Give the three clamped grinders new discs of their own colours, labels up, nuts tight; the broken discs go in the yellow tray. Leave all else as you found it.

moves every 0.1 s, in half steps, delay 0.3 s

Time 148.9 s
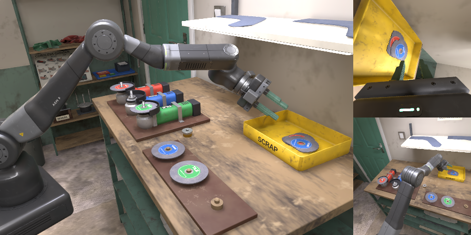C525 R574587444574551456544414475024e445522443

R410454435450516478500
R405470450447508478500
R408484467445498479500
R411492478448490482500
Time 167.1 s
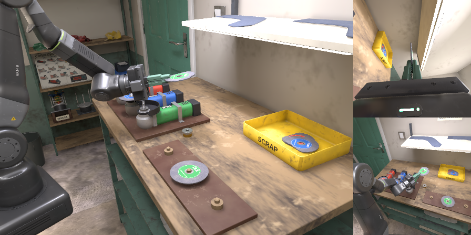C525 R497564467598491480492400503002e394492451

R615520470511530532500
R616520469514522532500
R618522473517514532500
R617526474518506528500
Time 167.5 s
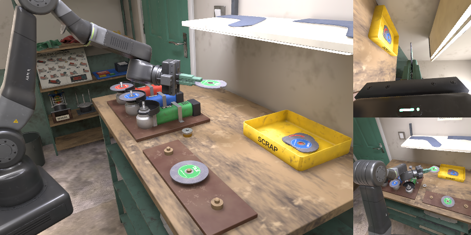C525 R522568460587514453514401497002e409498453

R617532477518502525500
R615542479515496522500
R614548480515492519500
R608552480513490515500
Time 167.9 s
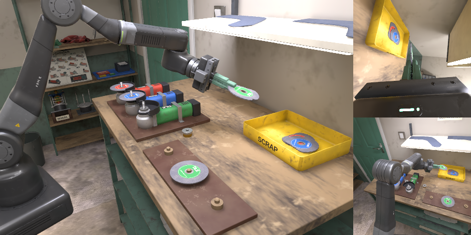C525 R547574455578538450534408483002e426507450

R597550484510490510500
R572542487507492504500
R545530493506494503500
R518516498
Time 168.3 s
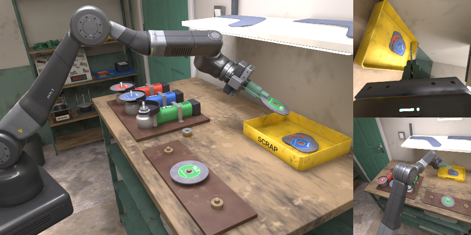C525 R571584452575551458546414477002e443521446

hold
R496500502
hold
hold
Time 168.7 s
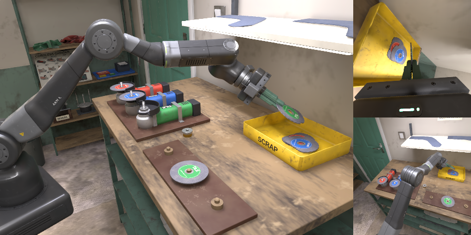C525 R577588451576553462547415476002e448526444

hold
hold
R496496502
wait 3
R504514496
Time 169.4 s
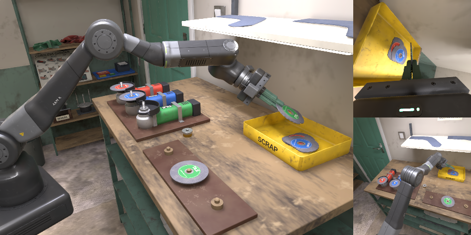C525 R577588451575553462548415476002e448526444

R511532491
R521554487
R525562485
R522556488
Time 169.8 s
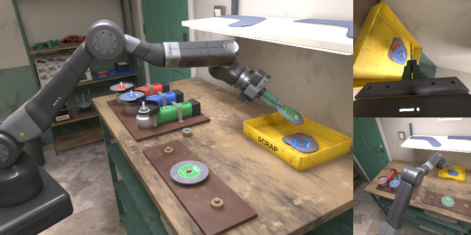C525 R579591450575553462548415476002e450529444

R512536492500498497534
R503514497
R499502499500500500500
hold
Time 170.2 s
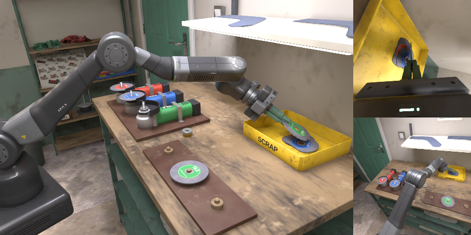C525 R583603448576553462547415476002e455536444

hold
hold
hold
hold
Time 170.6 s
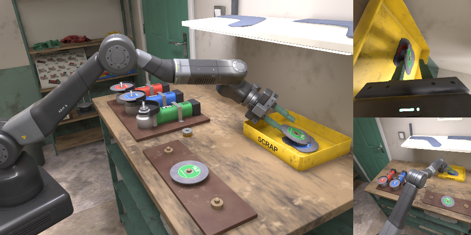C525 R584604447576553462547415476036e456537444

hold
hold
R497496500
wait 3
R485488505
R469476512
R457458520
R453446522500500500473
R452430513497502497500
R452422493493506496500
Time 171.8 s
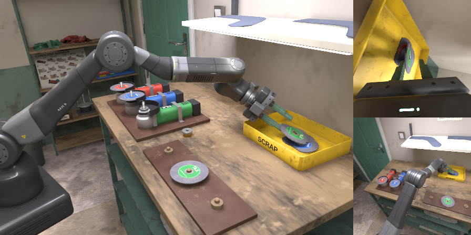C525 R580601449576553462547415476036e451531445

R449424455481512491500
R445434421470518486500
R436452408458518480500
R425464411448514476500
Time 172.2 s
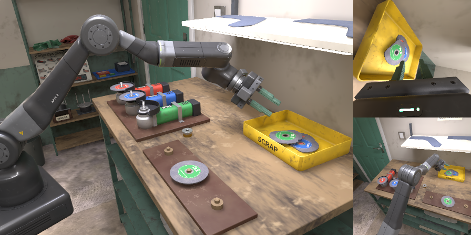C525 R570586449576550458545413478028e442519445

R419474422444504475500
R423482434445496477500
R424492443448486479500
R426498453451476482500
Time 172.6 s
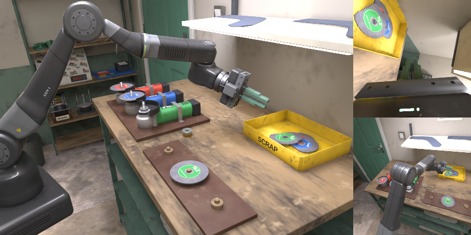C525 R556577431576521439530405504008e434512445

R426502459457466485500
R426506462466460490500
R424510462476454494500
R422512463486450498500
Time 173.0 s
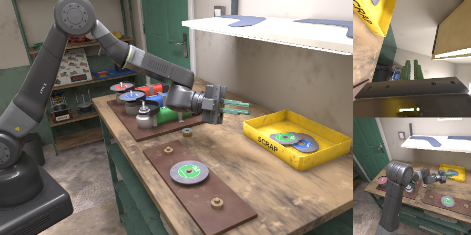C525 R541575419585488448512410541008e431509443

R422516463496448502500
R421518465504448507500
R415522465515448511500
R408526467525450515500
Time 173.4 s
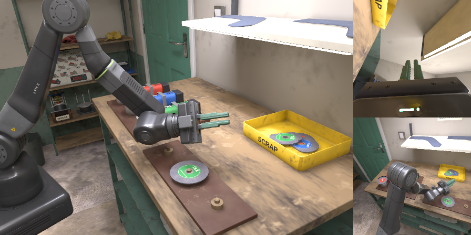C525 R525578411596480483492417555008e429506431

R404534465532454519500
R400538467536458523500
R400542470541462527500
R407542474541466527500
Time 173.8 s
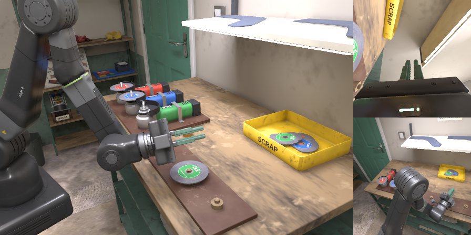C525 R507584403598489517483409538008e425504411

R429534480532476521500
R451522488522486515500
R477510495510492507500
R493504499
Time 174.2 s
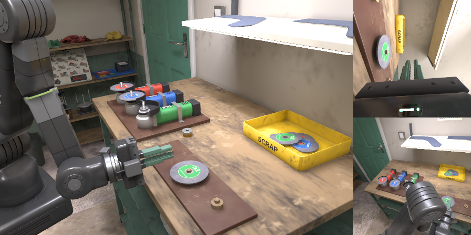C525 R486592396592499539495400507008e419506391

R501502501500500500500
hold
hold
hold
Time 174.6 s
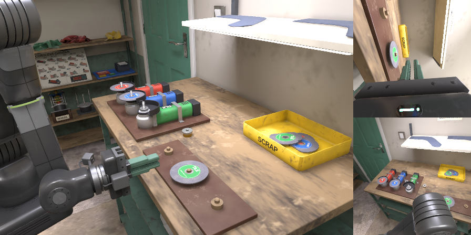C525 R482595395590500544500400500008e418507388

hold
hold
R501500501
hold
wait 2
